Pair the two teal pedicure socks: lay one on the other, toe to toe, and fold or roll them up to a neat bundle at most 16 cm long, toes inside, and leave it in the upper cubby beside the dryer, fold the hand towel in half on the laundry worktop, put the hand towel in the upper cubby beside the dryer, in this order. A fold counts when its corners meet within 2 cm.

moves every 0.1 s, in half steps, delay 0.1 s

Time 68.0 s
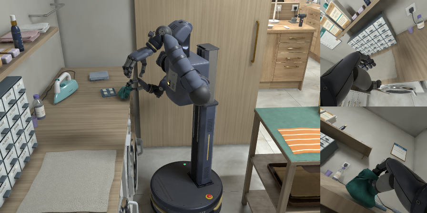C527 R446705717406521471480402494006t517539623i520562626m506559627r488551621l472552609e533697800 L471626573483598493592518536046t515484624i521423625m504422625r488422622l473420609e542639546

B500500501
B500500503
B500500504
B500500506
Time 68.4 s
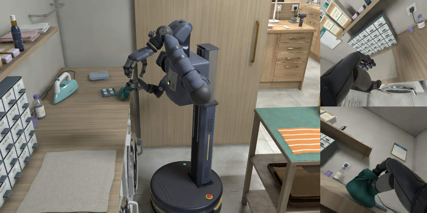C527 R445705716407521471480402494006t517539623i520562626m506559627r488551621l472552609e532697800 L471626572484598493591518536046t515484624i521423625m504422625r488422622l473420609e543639546

B500500508
B500500510
B500500511
B500500513
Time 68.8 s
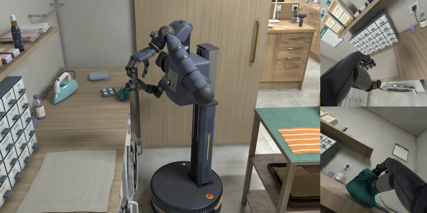C527 R445705714407521469480402494006t517539623i520562626m506559627r488551621l472552609e530697800 L474626571484598493590518539046t515484624i521423625m504422625r488422622l473420609e546639546

B500500514
B500500515
B500500515
B500500516
